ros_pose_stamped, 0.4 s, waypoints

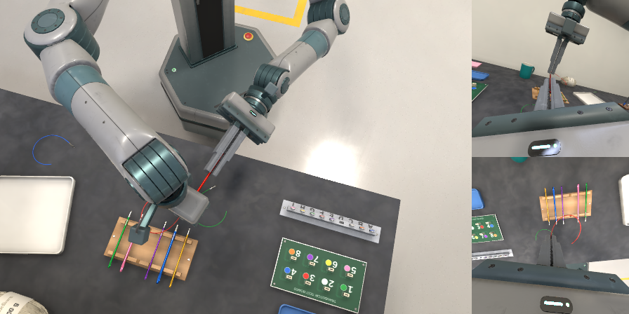R 750 -443 1023, 0 0 -100, -86 -50 0, 2. L 695 -345 1012, 50 -86 0, -76 -44 47, 4. Camera 947 -422 1775, -31 17 -94, 48 88 0
right_pose: {position: {x: 0.7498, y: -0.4426, z: 1.0226}, orientation: {x: 0.867, y: -0.499, z: 0.000, w: 0.001}}
right_gripper: {position: 0.0024}
left_pose: {position: {x: 0.6949, y: -0.3449, z: 1.0122}, orientation: {x: 0.678, y: -0.194, z: 0.511, w: 0.491}}
left_gripper: {position: 0.0042}

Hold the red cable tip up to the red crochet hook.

right_pose: {position: {x: 0.7497, y: -0.4425, z: 1.0228}, orientation: {x: 0.867, y: -0.499, z: 0.000, w: 0.001}}
right_gripper: {position: 0.0000}
left_pose: {position: {x: 0.6931, y: -0.3417, z: 1.0129}, orientation: {x: 0.684, y: -0.174, z: 0.496, w: 0.505}}
left_gripper: {position: 0.0001}
